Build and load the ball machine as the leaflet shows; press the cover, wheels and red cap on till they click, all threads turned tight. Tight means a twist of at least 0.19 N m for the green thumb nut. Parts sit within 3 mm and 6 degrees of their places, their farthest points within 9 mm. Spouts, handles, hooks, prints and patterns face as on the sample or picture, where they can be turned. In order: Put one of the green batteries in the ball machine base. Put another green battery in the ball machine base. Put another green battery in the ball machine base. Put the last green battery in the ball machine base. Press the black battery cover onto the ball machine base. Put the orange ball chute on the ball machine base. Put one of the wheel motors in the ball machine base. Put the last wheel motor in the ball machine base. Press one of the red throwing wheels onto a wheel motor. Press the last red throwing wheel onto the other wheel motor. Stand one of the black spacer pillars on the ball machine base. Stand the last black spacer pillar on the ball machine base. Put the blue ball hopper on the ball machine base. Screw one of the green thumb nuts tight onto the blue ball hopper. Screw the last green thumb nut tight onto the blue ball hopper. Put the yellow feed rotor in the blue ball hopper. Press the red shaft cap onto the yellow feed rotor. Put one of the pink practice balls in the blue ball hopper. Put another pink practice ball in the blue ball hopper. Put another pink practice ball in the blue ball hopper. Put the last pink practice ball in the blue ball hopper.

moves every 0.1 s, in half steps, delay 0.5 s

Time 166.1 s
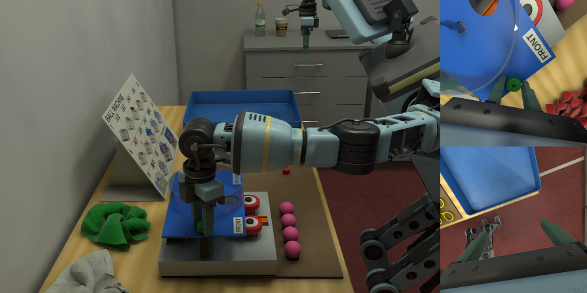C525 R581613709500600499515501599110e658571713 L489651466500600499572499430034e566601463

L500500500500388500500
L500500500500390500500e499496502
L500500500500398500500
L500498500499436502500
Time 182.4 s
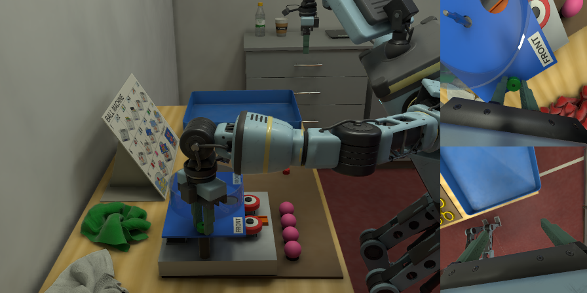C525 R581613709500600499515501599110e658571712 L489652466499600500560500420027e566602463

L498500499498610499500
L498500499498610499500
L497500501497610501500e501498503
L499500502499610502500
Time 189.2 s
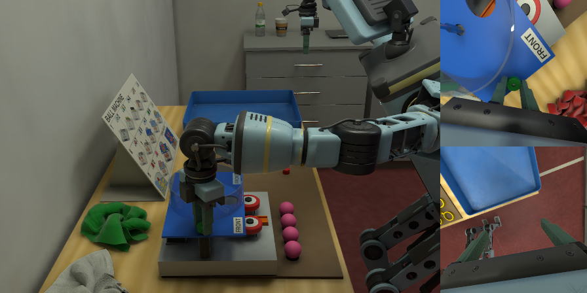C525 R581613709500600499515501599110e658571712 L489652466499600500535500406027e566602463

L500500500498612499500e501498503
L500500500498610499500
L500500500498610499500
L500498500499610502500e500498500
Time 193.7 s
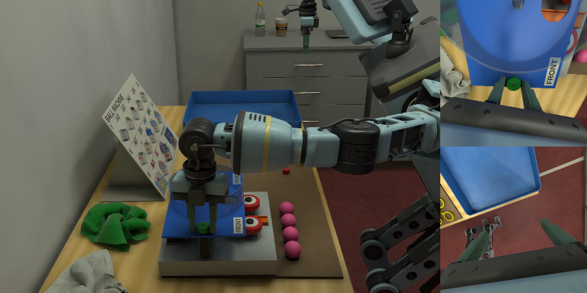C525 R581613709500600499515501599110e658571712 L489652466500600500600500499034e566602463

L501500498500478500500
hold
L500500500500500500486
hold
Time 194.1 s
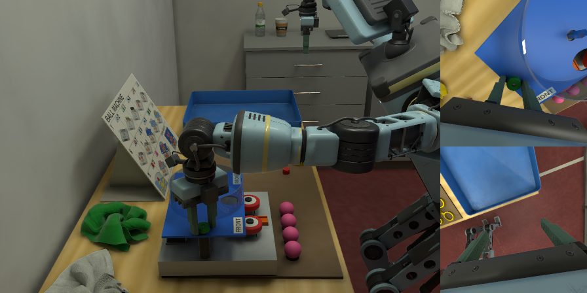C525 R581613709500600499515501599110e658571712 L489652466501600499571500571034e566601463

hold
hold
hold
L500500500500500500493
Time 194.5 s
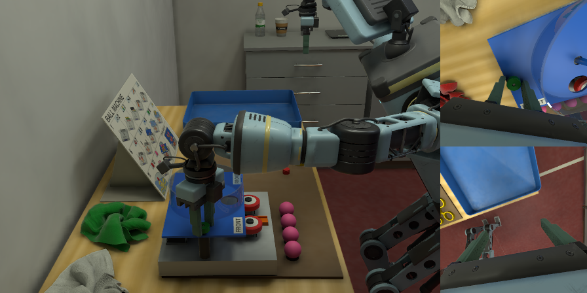C525 R581613709500600499515501599110e658571712 L489652466500600499556500583034e566601463

L500500500500500500504
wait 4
L500500500500546500500
L500500500500592500500e497498501
L500500500500492500500
hold
hold
hold
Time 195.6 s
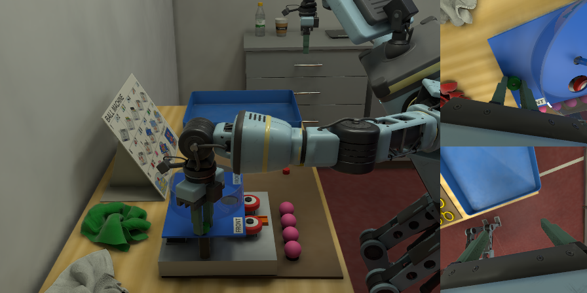C525 R581613709500600499515501599110e658571712 L489652466500600499559500580026e566602463

hold
L500500500500506500490
L500500500500516500500
hold
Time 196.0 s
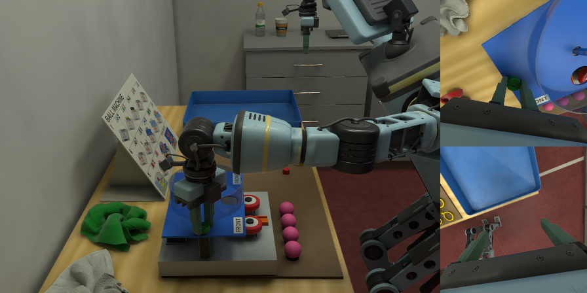C525 R581613709500600499515501599110e658571712 L489652466500600499564500576026e566601464

L500500500500508500500
hold
hold
hold
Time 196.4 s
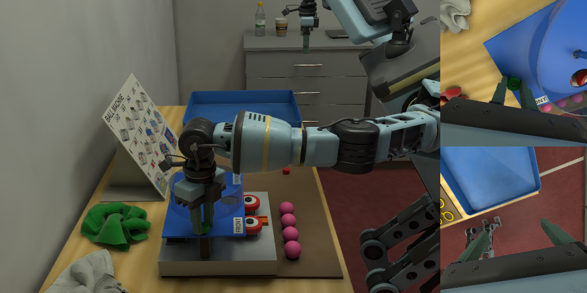C525 R581613709500600499515501599110e658571712 L489652466500600499567500574026e566602464

hold
L500500500500502500510
hold
hold
hold
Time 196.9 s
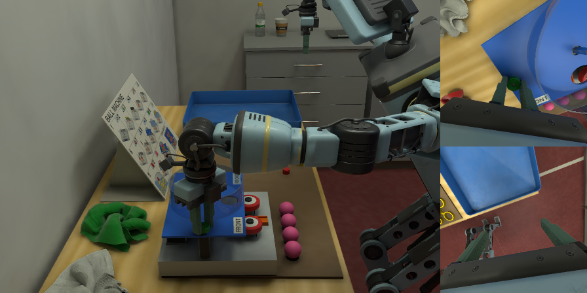C525 R581613709500600499515501599110e658571712 L489652466500600499569500572026e566602464

L500492500
L500478500502500501500
L501460503
L503440504502502501500
L502428514500504500504
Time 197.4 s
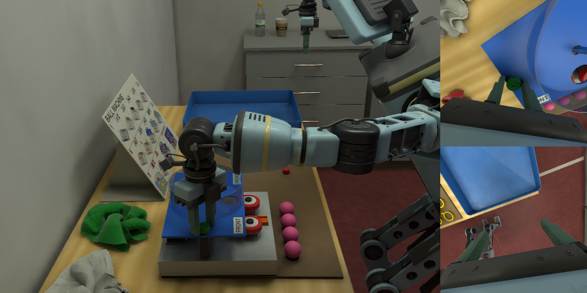C525 R581613709500600499515501599110e658571712 L489652466500600499569500572036e566602463

L507428528500506500500
L509440549500512500500
L515460570500516500500e504476502
L517478588500520500500
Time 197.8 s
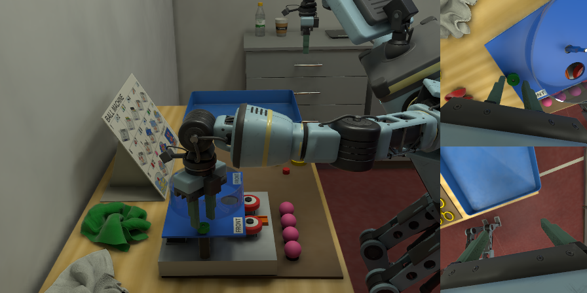C525 R581613709500600499515501599110e658571712 L489643466500600500570500572036e566599464

L520492596500522500500
L520498601500524500500
L520500601501524498500
L521500604501522498500e488490521
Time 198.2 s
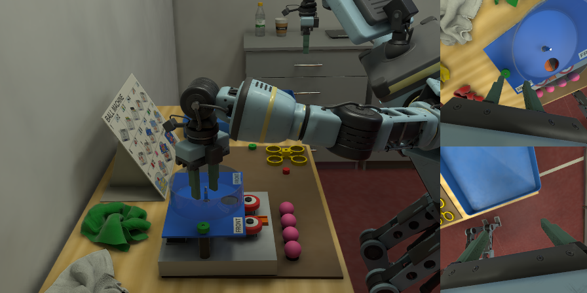C525 R581613709500600499515501599110e658571712 L491630477500600500575500566040e566593466

L521500604500522500500
L520500601500524500500
L520504601501524498500
L520508601503524499500e477496538
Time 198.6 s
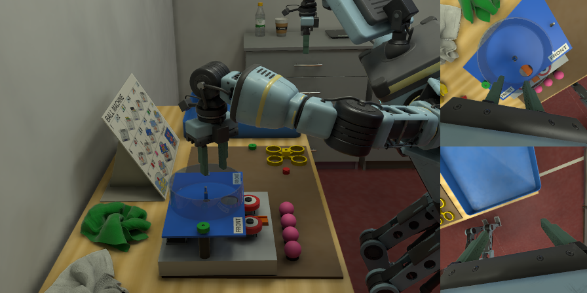C525 R581613709500600499515501599110e658571712 L496629498500600500586500551040e565592467

L520514601502522501500e478494540
L521518599500522500500e475498546
L521522599500524500500e474504549
L521526599500524500500e475506552
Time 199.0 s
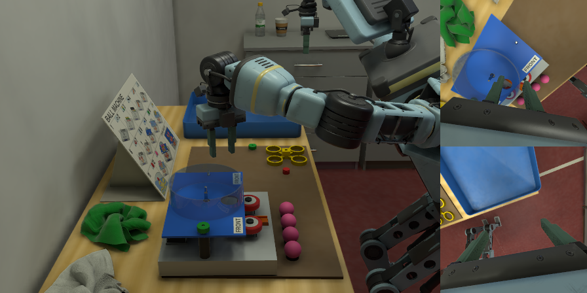C525 R581613709500600499515501599110e658571712 L501630520500600500593500536040e561591474

L519528598500522500500e477504556
L518526600502522501500
L521526599500522500500
L521526599500522500500
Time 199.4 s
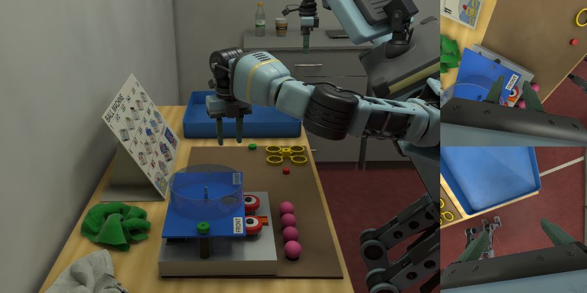C525 R581612709500600499515501599110e658571712 L506633542500600500598500519040e556590484

L519526598500522500500
L519526598502522501500e487506576
L521526599503524499500e491504582
L521526599500524500500
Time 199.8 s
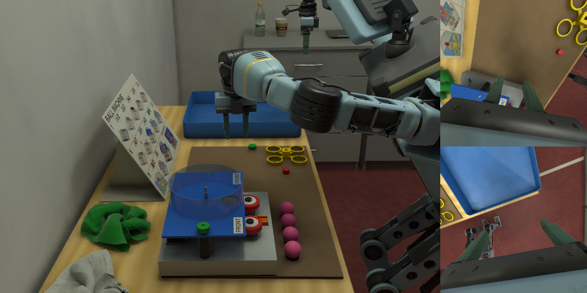C525 R581613709500600499515501599110e658571712 L511639564500600500600500502040e551592497

L521526599500522500500
L521526599502522501500
L519526598502522501500
L520526596500522500500
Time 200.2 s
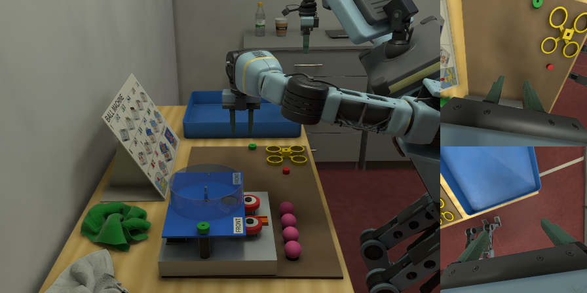C525 R581613709500600499515501599110e658571712 L516645585500600500599500484040e548593515

L521528595500522500500e524514596
L514522571502516501500e523512571
L506510534502508501500
hold
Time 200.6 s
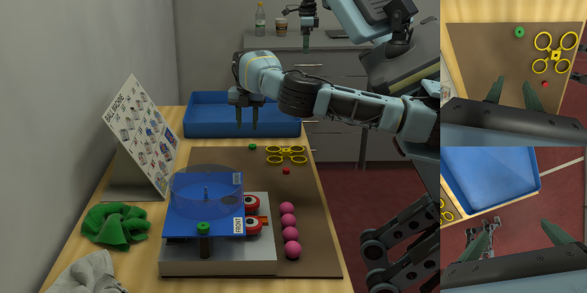C525 R581613709500600499515501599110e658571712 L521651607500600500595500468040e550598534

hold
hold
hold
Le497518501
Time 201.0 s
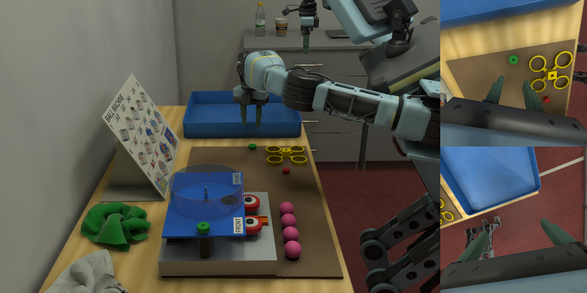C525 R581613709500600499515501599110e658571712 L525655621501600500590500457040e554601550

Le496532500
Le496538503
Le497540505
L500498500e499532506
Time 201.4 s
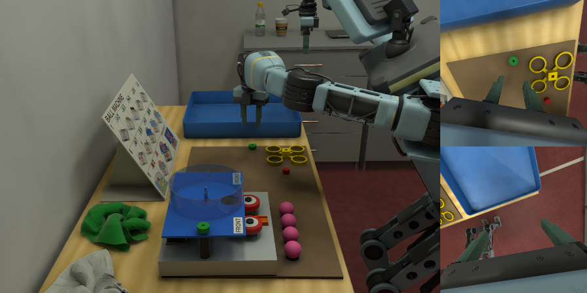C525 R581613709500600499515501599110e658571712 L524655621501600501590500457040e554601549

L502508505e503528512
L506518525499506502500e513520528
L508534537497510501500
L507532528
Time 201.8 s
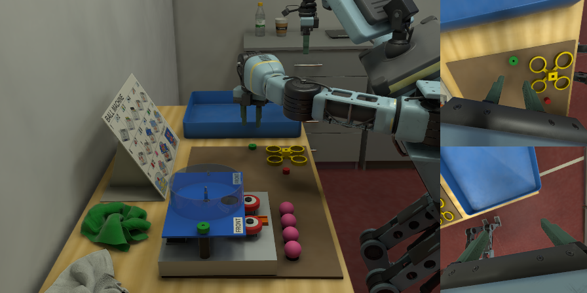C525 R581612709500600499515501599110e658571712 L524655621500600501590500457040e554608550

L502516510500502500500
hold
hold
hold
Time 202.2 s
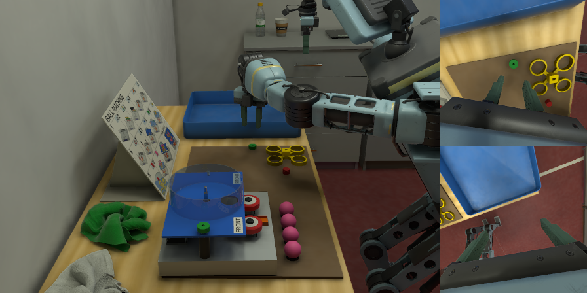C525 R581613709500600499515501599110e658571712 L525659626500600500589500454040e556613555

hold
L500500500
hold
hold
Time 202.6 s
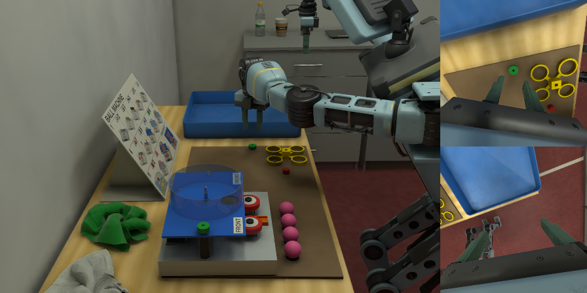C525 R581613709500600499515501599110e658571712 L526661627500600500588500453040e557614557

L500516500
L499534502
L501552503
L501564503
L501564503
L501556503502502501500
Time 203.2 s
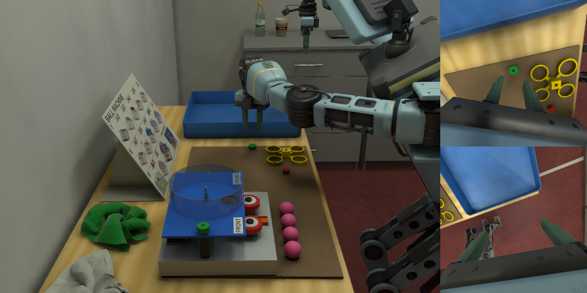C525 R581613709500600499515501599110e658571712 L526661627500600500588500453040e557615556

L499538502
L500520500
L500506500
hold
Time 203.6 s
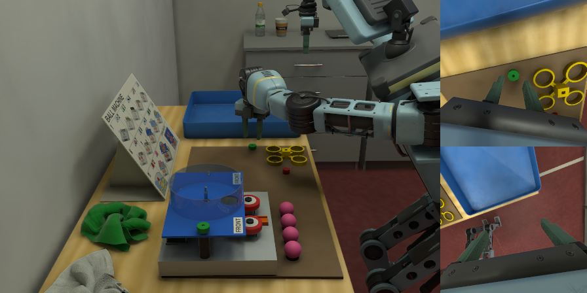C525 R581613709500600499515501599110e658571712 L526673627500600500588500453040e558622557

hold
L500500500500500500481
hold
hold
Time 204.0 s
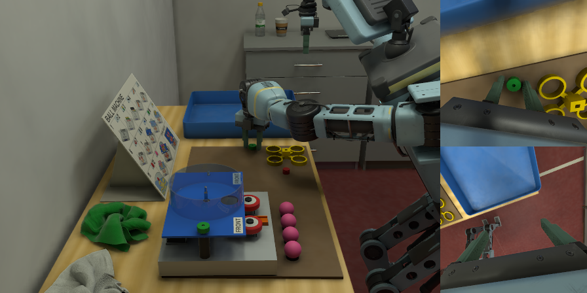C525 R581613709500600499515501599110e658571712 L526680628500600501588500452040e558625557

hold
hold
hold
L500498500500500500490
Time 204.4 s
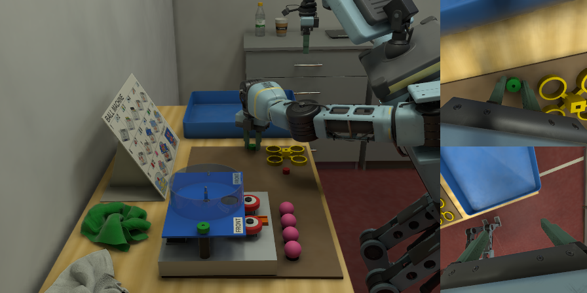C525 R581613709500600499515501599110e658571712 L526680628500600501588500452028e558625557

L497488496
L495476491500498500500
L490466475500496500500
L486460455500494500500e473478456
L479460434500492500500
L472462420498490499500
L470464412498488499500
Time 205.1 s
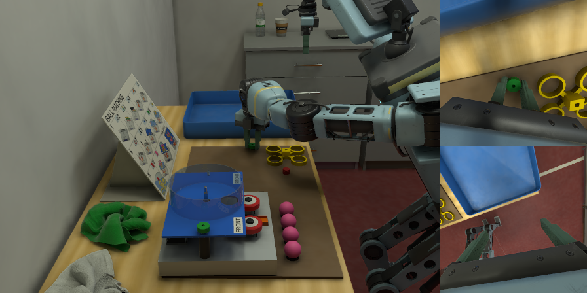C525 R581613709500600499515501599110e658571712 L525677627500600501588501452027e557624556

L470466410500488500500
L469466409500488500500
L469468409498488499500e489484426
L468466411498488499500e494478426
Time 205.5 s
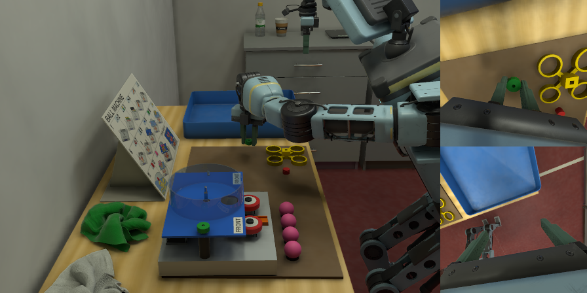C525 R581613709500600499515501599110e658571712 L521669614500600501591501458027e551621542

L469468409500490500500
L469468409501490498500
L469466409500488500500
L470466412498488499500
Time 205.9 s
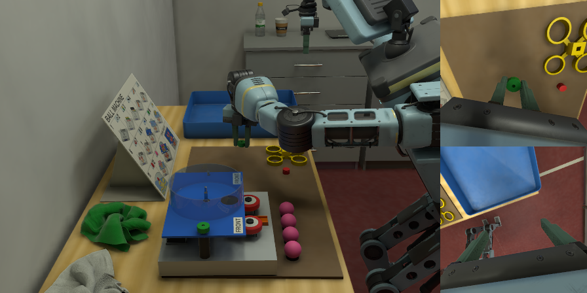C525 R581612709500600499515501599110e658571712 L513662594499600500594501466027e547619525

L470468412498488499500
L469468409500488500500e508480446
L469466409500488500500e510466447
L470466410500488500500e514464449
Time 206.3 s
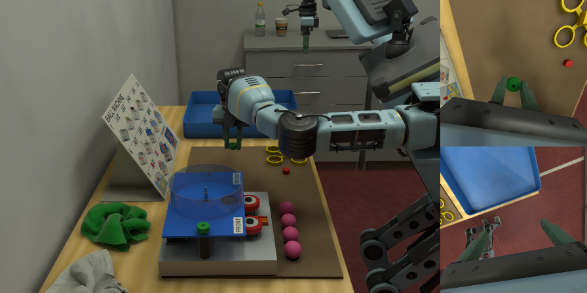C525 R581613709500600499515501599110e658571712 L506654574500600501597501474027e547615510

L470468412500488500500e511470459
L470472416500490500500
L473478422500490500500
L480486441499492502500
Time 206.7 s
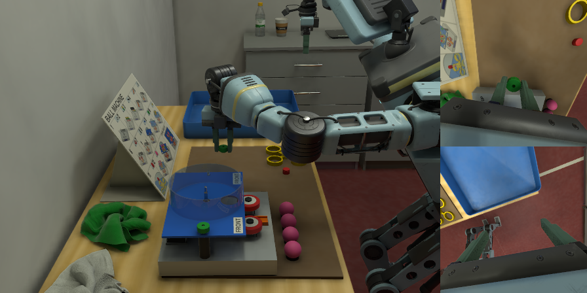C525 R581613709500600499515501599110e658571712 L499647555500600500599500483027e548611498

L488496461
L493502479498498499500
L496504494
hold
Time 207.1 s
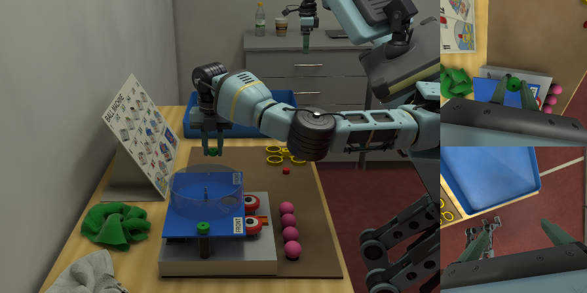C525 R581613709500600499515501599110e658571712 L492641537500600501600500491027e551606490

L500502500
hold
hold
hold
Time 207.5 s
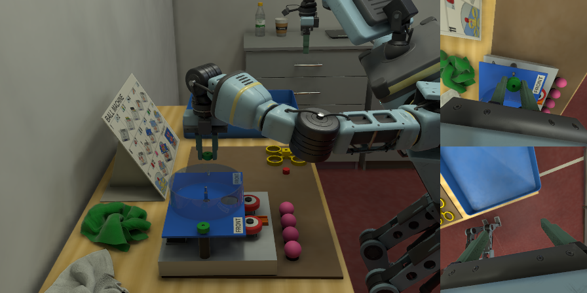C525 R581613709500600499515501599110e658571712 L490641531500600500600500494027e551606489

L500502500
L500506500
L500510500
L500512500
L500512500
L500512500
L500512500
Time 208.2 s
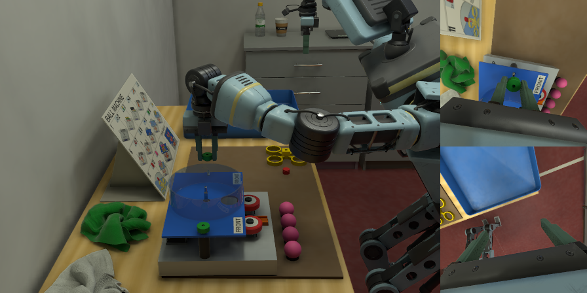C525 R581613709500600499515501599110e658571712 L490641531500600500600500494027e551606488

L500510500
L500510500
L500512500
L500512500
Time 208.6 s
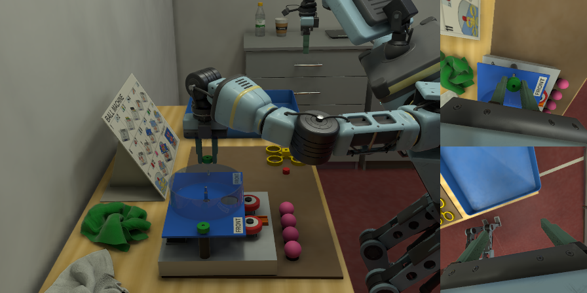C525 R581613709500600499515501599110e658571712 L490644531500600500600500494027e551608488

L500510500
L500510500
L500508500
L500508500
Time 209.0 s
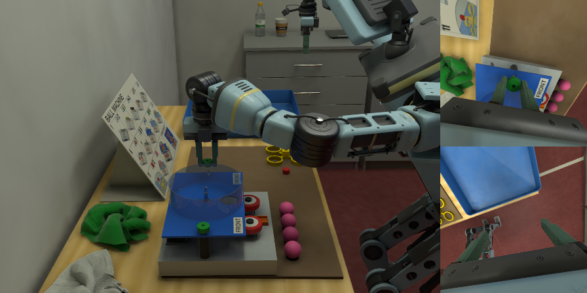C525 R581613709500600499515501599110e658571712 L490646531500600500600500494027e551609488

L500508500
L500510500
L500508500
L500508500
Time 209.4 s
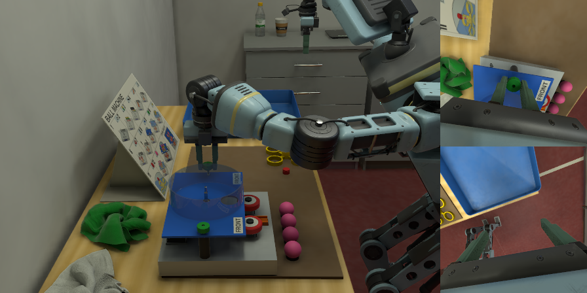C525 R581613709500600499515501599110e658571712 L490649531500600500600500494027e551610487

L500506500
hold
hold
L500500500500546500500e504492495
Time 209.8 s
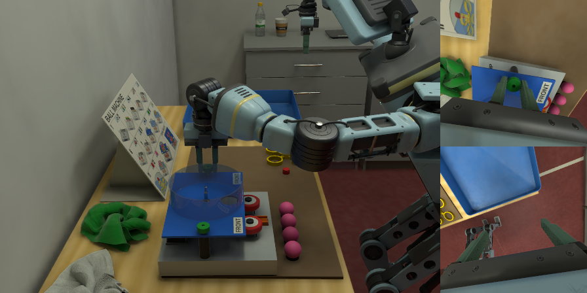C525 R581613709500600499515501599110e658571712 L490651531500600500600500494027e551611487

L500500500500590500500
L500500500500608500500
L500500500500610500500
L500500500500610500500e501494498
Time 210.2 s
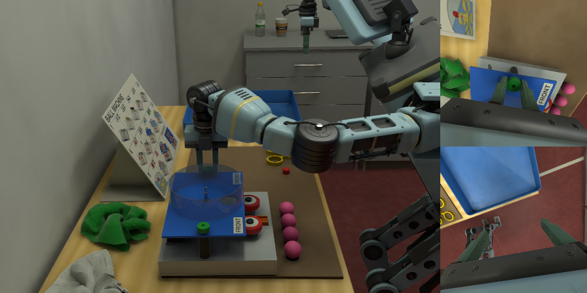C525 R581613709500600499515501599110e658571712 L490652531500600500600500494028e551612487

L500500500500608500500
L500500500500608500500
L500500500500610500500
L500500500500610500500e501492498
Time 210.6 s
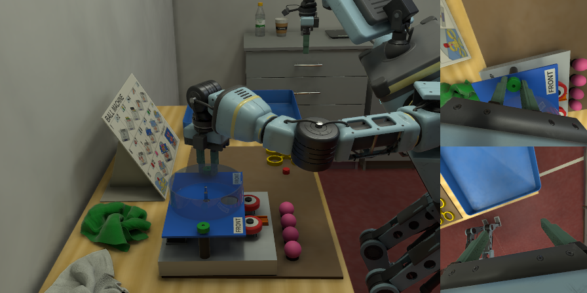C525 R581613709500600499515501599110e658571712 L490652531500600500576500435027e552611487

L500500500500610500500
L500500500500610500500
L500500500500610500500
L500500500500610500500
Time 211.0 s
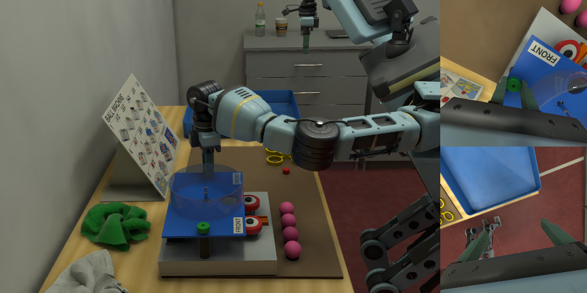C525 R581613709500600499515501599110e658571712 L490652531500600500505500400027e552611487

L500500500500610500500e501492498
L500500500500610500500
L500500500500610500500
L500500500500610500500
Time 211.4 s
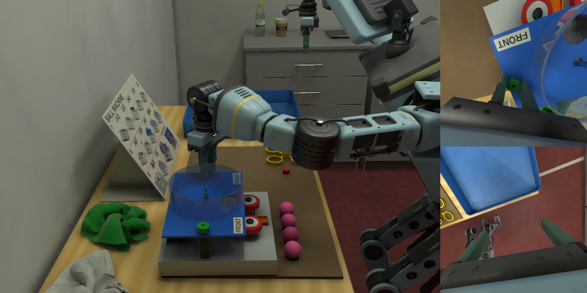C525 R581613709500600499515501599110e658571712 L490652531500600500430500428027e552610486

L500500500500608500500
L500500500500608500500e500494500
L500500500500610500500
L500498500500610500500
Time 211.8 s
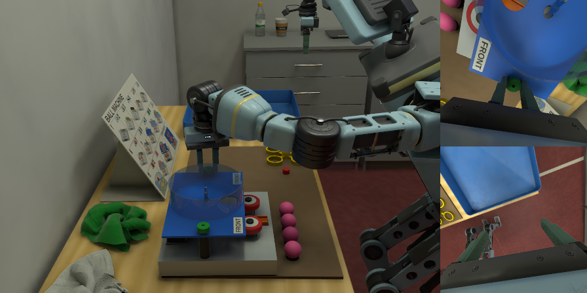C525 R581613709500600499515501599110e658571712 L490652531500600500400500502027e552609486

L500498500500610500500
L500498500500610500500e500494500
L500498500500604500510
L500498500500568500507
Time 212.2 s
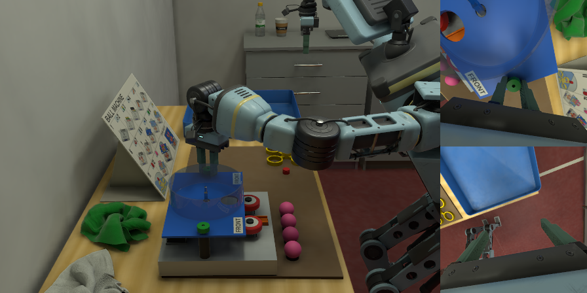C525 R581612709500600499515501599110e658571712 L490652531500600500433500575027e552609486

L500498500500520500500
L500502500500460500500
L500502500500414500500
L500500500500394500500e500498500
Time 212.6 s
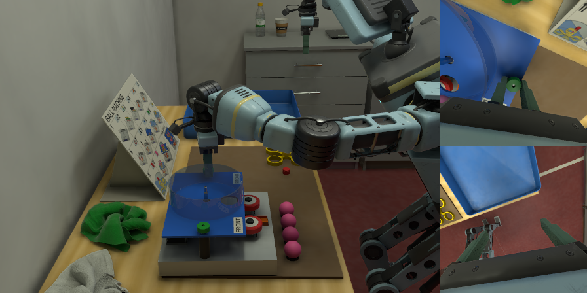C525 R581613709500600499515501599110e658571712 L490652531500600500509500600027e552609486

L500500500500390500500
L500500500500388500500
L500502500500388500500e500500500
L500500500500388500500
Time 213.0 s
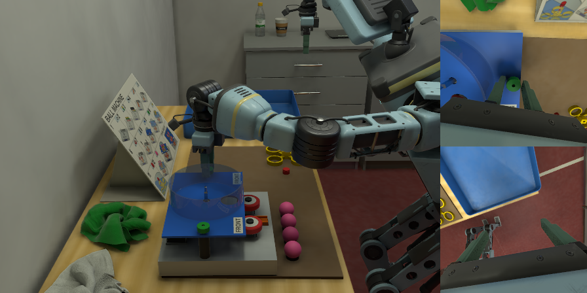C525 R581613709500600499515501599110e658571712 L490652531500600500507500600035e552609486

L500498500500388500500
L500500500500390500500
L500500500500390500500e496498503
L500500500500388500500
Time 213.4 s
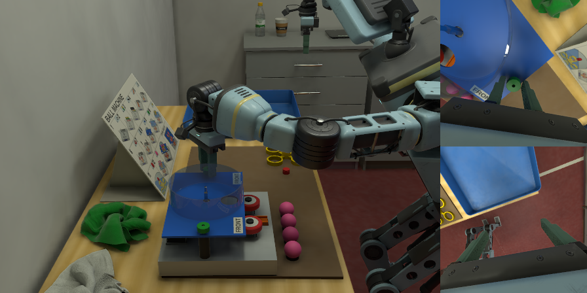C525 R581613709500600499515501599110e658571712 L490652531500600500432500573035e552609486

L500500500500388500500
L500500500500390500500e499500502
L500500500500390500500
L500498500502388501500
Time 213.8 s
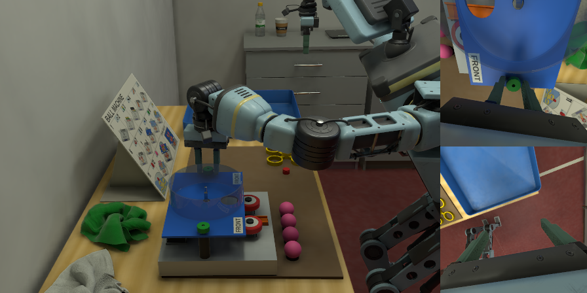C525 R581613709500600499515501599110e658571712 L490652531499600500400499499035e552610486

L500502500500388500500e500498500
L500500500500390500500
L499500502500390500500
L500500500500388500500
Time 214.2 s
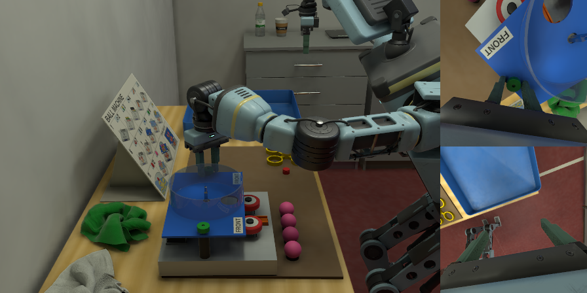C525 R581612709500600499515501599110e658571712 L490652531500600499434499425035e552610487

L500500500502388501500e502500496
L500500500502388501500
L501500498500390500500
L500500500500390500500
